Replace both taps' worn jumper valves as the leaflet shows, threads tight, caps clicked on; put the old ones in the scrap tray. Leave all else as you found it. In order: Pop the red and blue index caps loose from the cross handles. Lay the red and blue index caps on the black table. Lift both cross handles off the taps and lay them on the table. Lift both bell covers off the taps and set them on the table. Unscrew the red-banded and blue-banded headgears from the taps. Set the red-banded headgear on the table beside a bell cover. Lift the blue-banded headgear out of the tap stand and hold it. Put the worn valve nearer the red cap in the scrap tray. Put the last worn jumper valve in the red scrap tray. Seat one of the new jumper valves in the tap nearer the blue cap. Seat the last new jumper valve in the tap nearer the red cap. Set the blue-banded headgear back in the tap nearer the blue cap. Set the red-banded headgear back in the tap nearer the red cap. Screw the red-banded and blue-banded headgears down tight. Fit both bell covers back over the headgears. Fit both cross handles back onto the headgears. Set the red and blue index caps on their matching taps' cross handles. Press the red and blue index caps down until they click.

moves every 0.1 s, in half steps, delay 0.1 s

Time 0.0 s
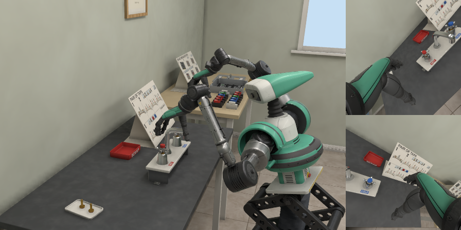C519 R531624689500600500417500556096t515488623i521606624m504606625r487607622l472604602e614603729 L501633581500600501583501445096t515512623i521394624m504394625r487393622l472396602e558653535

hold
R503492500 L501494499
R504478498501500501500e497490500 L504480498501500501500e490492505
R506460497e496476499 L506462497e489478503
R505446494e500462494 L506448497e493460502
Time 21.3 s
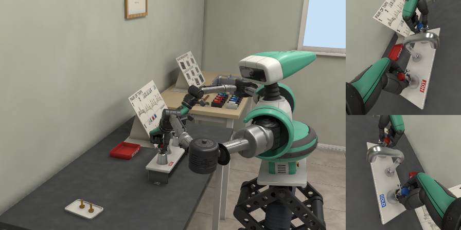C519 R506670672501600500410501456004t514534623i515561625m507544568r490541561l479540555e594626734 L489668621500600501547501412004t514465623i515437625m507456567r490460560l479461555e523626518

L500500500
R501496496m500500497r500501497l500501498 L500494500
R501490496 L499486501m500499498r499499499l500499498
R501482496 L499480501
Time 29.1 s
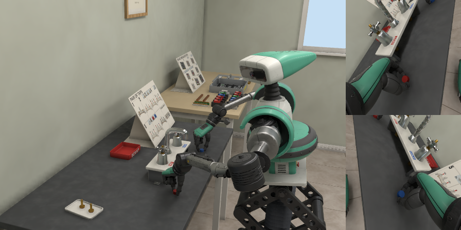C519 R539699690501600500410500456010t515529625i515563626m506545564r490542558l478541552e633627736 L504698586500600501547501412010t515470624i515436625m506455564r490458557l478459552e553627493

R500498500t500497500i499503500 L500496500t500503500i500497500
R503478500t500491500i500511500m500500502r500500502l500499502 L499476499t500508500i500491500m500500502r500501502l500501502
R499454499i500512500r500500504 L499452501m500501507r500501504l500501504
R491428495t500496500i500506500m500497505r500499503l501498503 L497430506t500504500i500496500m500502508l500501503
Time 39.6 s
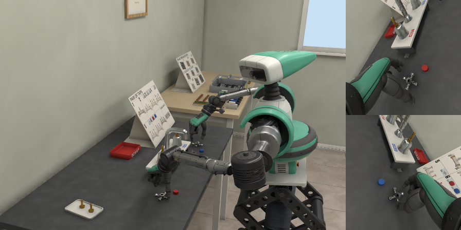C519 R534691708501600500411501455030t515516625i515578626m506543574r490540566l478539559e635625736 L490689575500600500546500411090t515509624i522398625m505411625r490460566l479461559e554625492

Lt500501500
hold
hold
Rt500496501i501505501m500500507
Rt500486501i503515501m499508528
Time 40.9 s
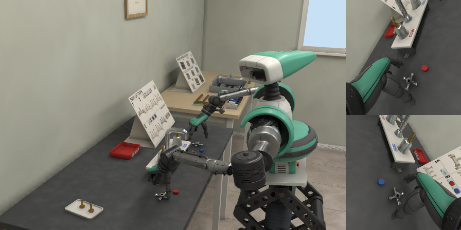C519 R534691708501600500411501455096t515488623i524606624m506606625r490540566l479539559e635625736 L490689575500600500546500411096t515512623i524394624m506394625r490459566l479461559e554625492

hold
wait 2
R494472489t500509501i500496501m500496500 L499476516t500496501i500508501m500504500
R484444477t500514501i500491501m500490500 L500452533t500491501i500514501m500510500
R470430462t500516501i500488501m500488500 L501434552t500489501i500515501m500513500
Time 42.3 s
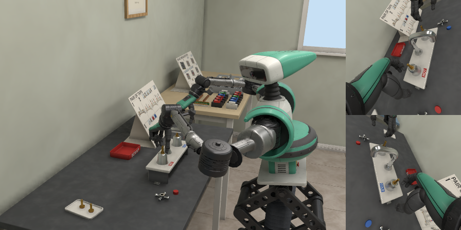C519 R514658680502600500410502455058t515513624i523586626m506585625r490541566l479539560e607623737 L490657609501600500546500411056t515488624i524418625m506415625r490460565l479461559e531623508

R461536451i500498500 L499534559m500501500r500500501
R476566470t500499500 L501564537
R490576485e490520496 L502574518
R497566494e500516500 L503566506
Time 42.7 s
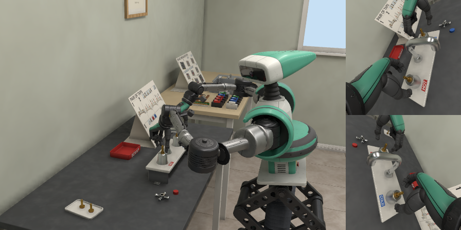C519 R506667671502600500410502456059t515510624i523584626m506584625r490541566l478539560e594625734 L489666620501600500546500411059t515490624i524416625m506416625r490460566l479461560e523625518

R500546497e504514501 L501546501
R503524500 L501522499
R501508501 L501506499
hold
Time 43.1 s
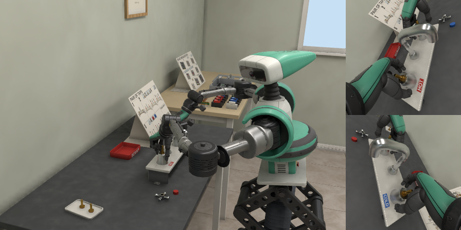C519 R506676671502600500411501455059t515510624i523584626m506584625r490541566l478539560e594628734 L489674621501600501546500411059t515490624i524416625m506416625r490460566l479461560e523629518

hold
R500500500t500503500i500498500m500497500 Lt500497500i500503500m500503500
R501500501t500505500i500496500m500495500 L500502500t500495500i500505500m500505500
Rt500505500i500495500m500495500 Lt500495500i500505500m500505500
Rt500504500i500495500m500495500 L500500500t500495500i500505500m500505500
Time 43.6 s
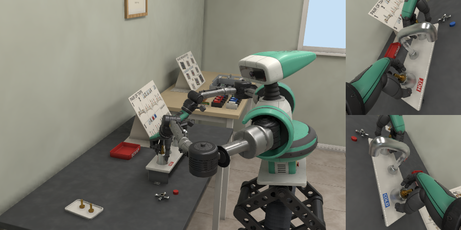C519 R506676671501600500410501455053t515513624i523581626m506581625r490541566l478539560e594628734 L489674621501600501546500411052t515487624i524420625m506420625r490460566l479461560e524629518

R500500500t500504500i500495500m500495500 Lt500496500i500505500m500505500
Rt500504500i500495500m500495500 Lt500496500i500505500m500505500
Rt500504500i500495500m500495500 Lt500496500i500505500m500505500
Rt500504500i500494500m500495500 Lt500496500i500505500m500505500
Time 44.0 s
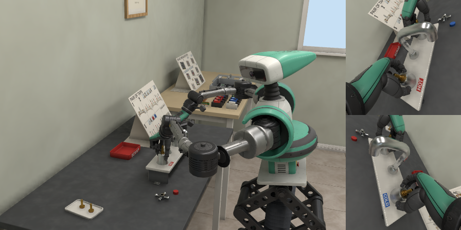C519 R506676671501600500410501455042t515518624i523575626m506575625r490541566l478539560e594628734 L489674621501600501546500411041t515482624i524426625m506425625r490460566l479461560e524629518

Rt500504500i500494500m500495500 Lt500496500i500502500m500499500
Rt499500500i500499500m500499500 Lt500496500i500499500m500499500
Rt500507499i500496499m500497499r500500499l501500499 Lt500497499i499503499m500503499
Rt501515497i499493498m500494498r500500497l501500497 Lt501491498i499507498m500507498r500500497l500500498
Rt502520495i499489497m500491496 Lt501485497i499511498m500510497l501500497
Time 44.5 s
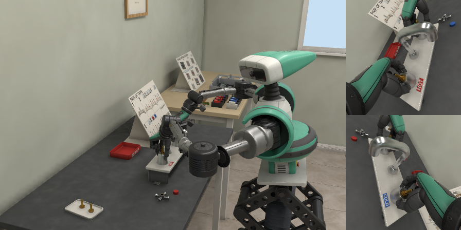C519 R506676671501600500410501455036t515520624i524571626m506571625r490540566l479539559e594628734 L489674621501600501546500411036t515478624i524427625m506426625r490460566l479461560e523629518

Rm500491497r500500497l501500497 Lr500500497
Rt502520495i499489497m500490497r500500497l501501497 Lt501484496i499510498r500500497l501499497
Lm500509498r500500497
R501494499r500500497l500500498 L501496499t501483496r500500497l500500498
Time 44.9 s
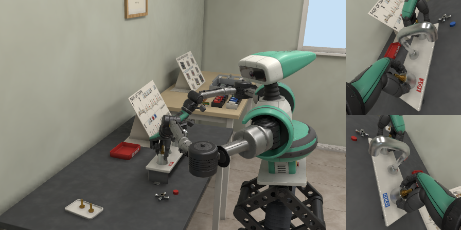C519 R506676671501600500410501455034t515522624i524571625m506571625r490540561l479540555e594628734 L489674621501600501546500411034t515477624i524429625m506428625r490460562l479460556e523629518

R501476499i498489498l500500498 L500476500i498510498r500500497l500500498
R501454499r500501497l500500498 L500454500i498511498m500510497l500500498
R503442500 L501440499t502482496r500499497l500499498e497476503
R501436501r500501498l500501498 L501434499l500499498e499472499
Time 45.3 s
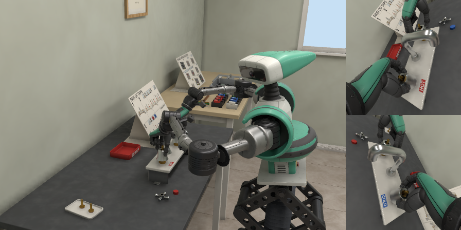C519 R506670671501600500410501455034t515521624i524571626m506571625r490541558l479540553e594627734 L489668621500600501546500411034t515478624i524429625m506428625r490460559l479460553e523628518

R503424508 L495422493
R505414518 L491416483
R511426541r500501499l500501499 L483426462r500499499l500499499
R517452564e539484511 L475450439
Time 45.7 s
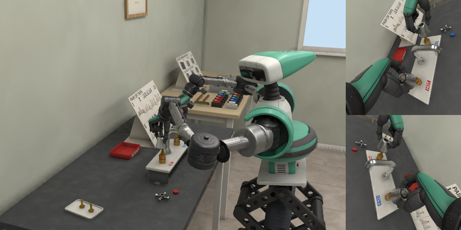C519 R507653674501600500411501455034t515521624i524571626m506570625r490541557l478541551e594622734 L488651618500600501546501411034t515478624i524430626m506428625r490459557l478459552e523622518

R520488581e553496514 L467488423
R522518591e561508513 L461520415r499498499
R522542591 L461542415
R520554587 L464552418
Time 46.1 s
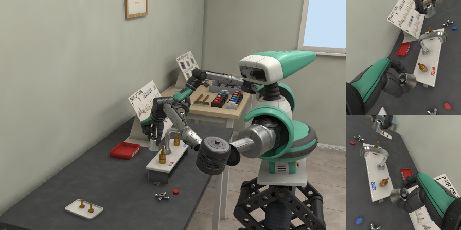C519 R511653692501600500410501455034t515521624i524571626m506570625r490542556l478542551e605621737 L481651601500600501546501411034t515478624i524430626m506428625r490457556l478458551e530622509

R519560583 L466560422
R519564580 L466564425
R518570574 L469570430
R517576570 L473576435
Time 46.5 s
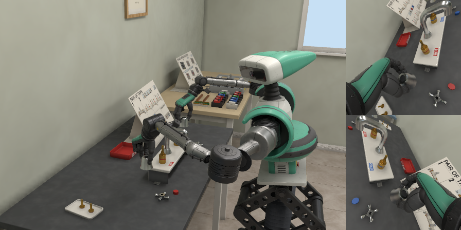C519 R515664708501600499411501455034t515521624i524571626m506570625r490542556l478542551e617625738 L474662586500600501546501411034t515478624i524430626m506428625r489457556l478458551e538625502

R514582559 L477582443
R512586549 L478586453
R508580532 L487580469
R505568518 L494568483
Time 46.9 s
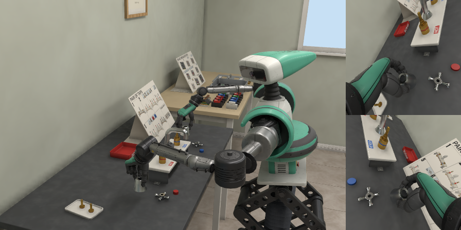C519 R519685722502600499411501455034t515521624i524571626m506570625r490542556l478542551e621627738 L468683573501600501546500411034t515478624i524430626m506428625r489457556l478458551e542628499

R502548507 L498550493
R500532500 L501534499
R500516500 L501514501
hold
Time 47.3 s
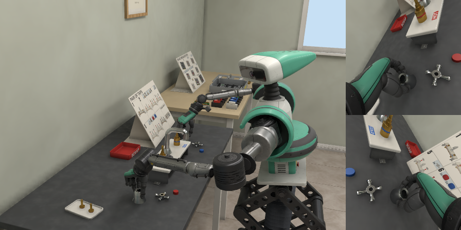C519 R519694723502600499411501455034t515521624i524570626m506570625r490542556l478542551e621630738 L467692572500600501546500411034t515478624i524430625m506428625r489457556l478458551e542630500

L500502500
L500502500
Rt502515497i499491498m500493498r500501500 Lt501485497i499507498m500507498
R500500500t501505499i500497499m500498499 Lt500495499i500503499m500502499
R500498500t500499500i500501500m500501500r500499500 L500500500t500501500i500499500m500499500
Rt500499500i500501500m500501500r500499500 L500498500t500501500i500499500m500499500
R500492500500502500500t500498500i500502500m500502500 L500492500500502500500t500501500i500498500m500498500
R500472497500506500500t500498500i500502500m500502500 L501470501501514501500t500502500i500497500m500498500
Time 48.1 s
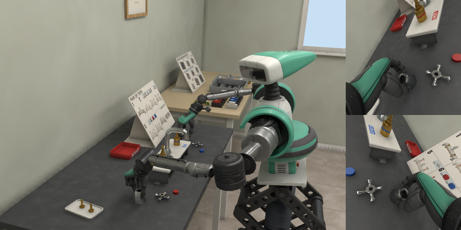C519 R519694723502600500411501455038t516519624i524572626m506572625r490542556l478542551e621630738 L467692572500600501546500411038t515480624i524428625m506427625r489457556l478458551e542630500

R500448494500514500500t500498500i500502500m500502500 L503446506501532501500t500502500m500497500e488488508
R498426482500532500500t500499500i499503500m500502500r500499502l500499501 L508430521500564500500i500498500m500499500e467490524
R495416468500548500500r500499506l501498505 L517424540499590499500i500498500r500501502l500500503e438498549
R488418448500556500500m500501500l500499504e496482502 L525430558499602499500r500502506l500501504e426502568
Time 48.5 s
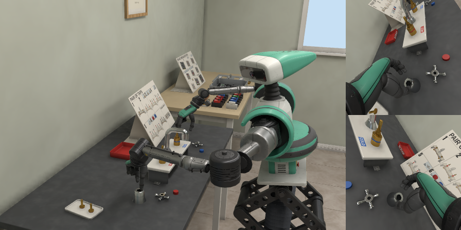C519 R518682720501600500404501472042t516518624i524575626m506575625r491541557l478541551e623627738 L469680575500600501513501401042t515482624i524425625m506424625r489457556l478458551e539628502

R482428434500558500500l500500504 L528438570499606499500r500501504l501503506e423498584
R479434423499558501500r500500502l500499504 L533444579500606497500r500501506l501502503e422494599
R480444416499556501500i500499500r500500502l501499504 L537450586499606499500r500501505l500500502e426492612
R478452412500554500500 L540458592500606500500l500500502e435486620
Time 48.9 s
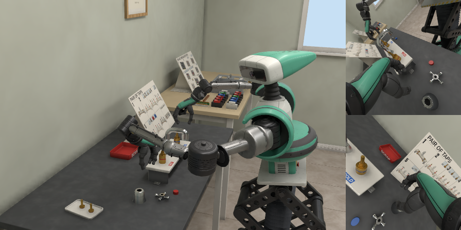C519 R514667706500600500401500514043t516518624i523576626m506575625r491541563l478539557e618625738 L476667590500600500439500421043t515482624i524424625m506425625r490459563l478460557e523628518

R477460407499554499500r499500502 L539464593500604500500e447482628
R478470403499558499500l500500501 L537474586499604499500r500500501e462468626
R476484402500564497500r500500502 L534486578497604500500l501500501e478446621
R478514409500572497500 L531502567499604501500e493430611
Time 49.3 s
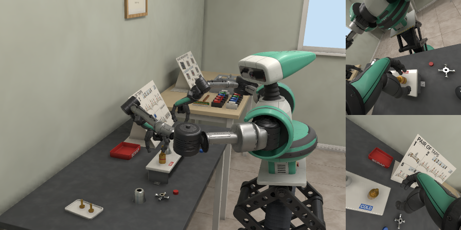C519 R510659686500600500416500554043t516517624i523575626m506575625r490541565l479539559e595623734 L484661609500600500401500487043t515482624i524424625m506425625r490460565l478460558e512623544

R481540420500576497500e375486420 L525518556500604500500e505428603
R488564445501570499500e410482430 L518540539500600500500l500501501e508452586
R493572472501556499500e441488448 L512554525500590500500e508486559
R498562487500532500500e472492474 L506554514500558500500
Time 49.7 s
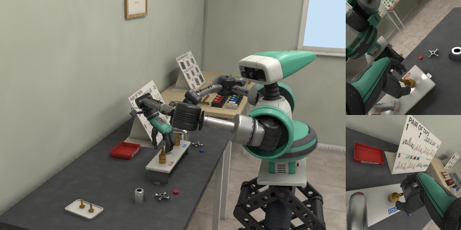C519 R506668672501600501455500589043t516517624i523575626m506575625r490541566l479539560e569620719 L488667620500600500419500559043t515482624i524424625m506425625r490460566l478461559e511610566

R498542496500512500500e488486486 L503542506500526500500
R500522500 L503522500l501500500
L501506499
hold
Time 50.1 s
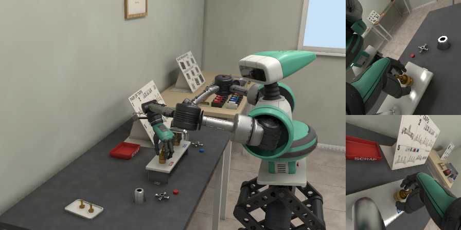C519 R506676671501600501464499593043t516517624i523575626m506575625r490541566l479539560e565618715 L489674621500600500433500574043t515482624i524424625m506425625r490460566l478461560e512612571

hold
R503500500t499503500i500497500m500498500 L497502503t500497500i500503500m500503500
R504502498t499508500i500491500m500492500e500490500 L496504502501500501500t500492500i500508500m500508500
Rt500511500i500489500m500488500e500488500 L497504500t500488500i500512500m500512500
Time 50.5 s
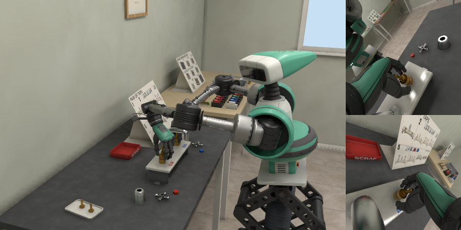C519 R506676671501600501463500593040t515519624i523573626m506574625r490541566l479539560e565618715 L488675621500600500432500573040t515481624i524426625m506426625r490460566l479461560e512612571

Rt500510500i500494500m500495500 Lt500495499i499503499m500502499
Rt500503500i500499499m500495500 Lt502480494i498509497m500509496r500500498l500499498
Rt501506498i499493498m500495498 Lt504466485i498516494m499517492r500500497l501500497
Rt503525491i498483495m500486494r500500498l500500498 Lt505462481i498519493m499520491l501500497
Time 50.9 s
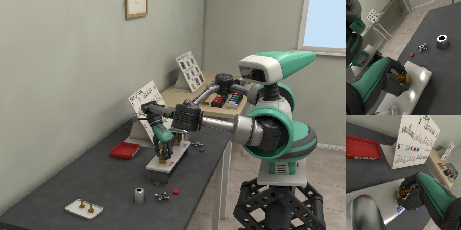C519 R506677671501600501463500593025t515527624i524568626m506566626r490541566l479539560e565617715 L488676621499600501432499574022t515470623i523434624m506432625r490460565l479461558e512613571

Rt505540481i497476492m499480490r500500497l501500497 Lt503471488i498513496m500516494r500500497l501500497
Lt503469486i497515495m500519492r500500497
Rt505539481i496478492m499480491r500500497l501501497 Lt504465483i497517494m500521491l500500498
Rt505536483i496479492m500482491r500500497 Lt503470488i498514496m500518493r500499497l500500498
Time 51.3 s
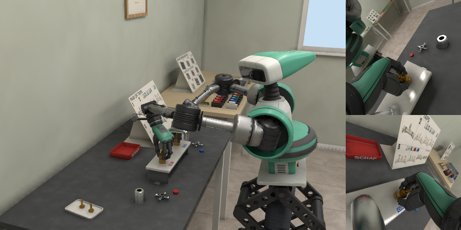C519 R506677671501600501463500593020t515529624i524565625m505564625r490541563l479539557e565617715 L488676621499600501432499574020t516469623i523436624m506433624r490460561l479461555e512613571

Rt504531487i497481493m500484493l500500498 Lt503466485i498516495m499520492l500499498
Rt504530488i498482494r500500497l500500498 Lt502471487i498513495m499517493r500499497l500499498
Rt504527490i498483495m500486495l500500498 Lt502472489i498512496l500499498
R501498499t503523492i498486495m500488495r500501497l500501498 Lt503470487i498513495r500499498
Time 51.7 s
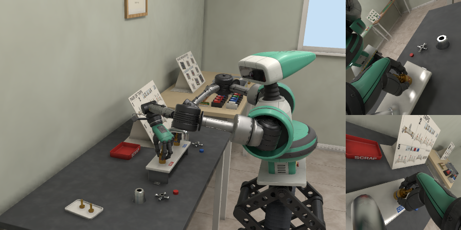C519 R506677671501600501463500593021t515529624i525565626m506564625r490541560l479540554e565617715 L488676621499600501432499574020t515469623i523436624m505433625r490459558l478460553e512613571

Rt503519494i497488496m500490496l500501498 Lt502472488i498512496l500499499
Rt502515496i497490497m499492497r499501498 Lt502474490i499511497m500515494r500499499l500499499
Rt502514496l500501499 Lt502471488i498513496m500517493r500499499
R503498497t502517495i498489497m500491497r499501499l500501499
Rt503520494i498488497m500490496 Lt501477491i498510496m499514494
R503498497499496501500t503525491i498484495m500487494r500501499 L501498501500494500500t501478492i499509497m499514495
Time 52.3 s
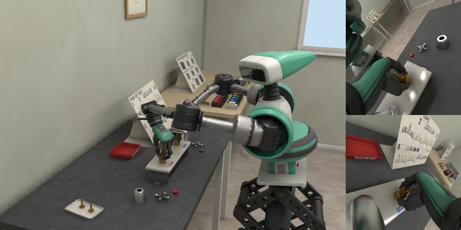C519 R506677671501600501463500593022t515528624i524565626m506565625r490542557l478542551e565617715 L488676621499600501432499574020t516469623i524436625m506433625r490457556l478458551e512613571

R501498499499486501500 L501498501500486500500
R501498499499476499500 L503498500500476500500t502472489i498513496m500517493
R501498499500468500500t502524492i497485495 L503498500500468500500t503468486i497515495m500519492
R500498497500464500500 L501498501500464500500t505464483i497516494m499521490
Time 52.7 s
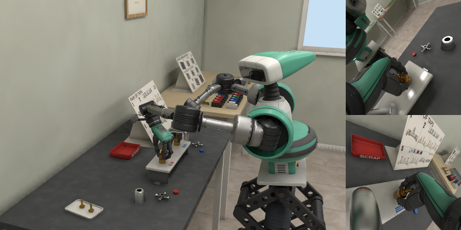C519 R507677671501600500452500588021t517529624i524565626m506564625r490543556l478542551e567617717 L488675621499600500423499564020t513470623i524437624m506432625r490457556l478458551e511614570

R500498497500462500500t499523492m500489496 L503498503503462500500t506465484i497514495e498500487
R500498497499460501500t497522492i498485495m500490496 L504498504503462500500t508466485
R500498494499460501500t495521493m500492497 L506498505503460500500t511467485i497512495
R500498494499460501500t493520494i499486496 L505498507501460499500t512469486i498510496m499520491
